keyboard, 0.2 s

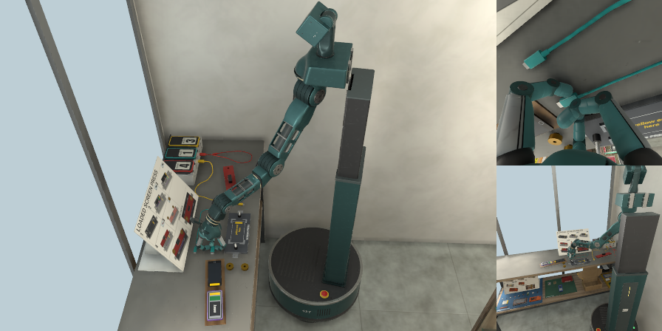R -233 1649 1223, -1 100 -5, 88 3 47, 25, tips 0 -20 136, -18 -10 103, -19 11 136. Base. Camera 1646, -3 69 72, 100 5 0

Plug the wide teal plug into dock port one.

> d1 s1 x18 thumb 0 2 0 index 12 7 14 middle 2 -1 0
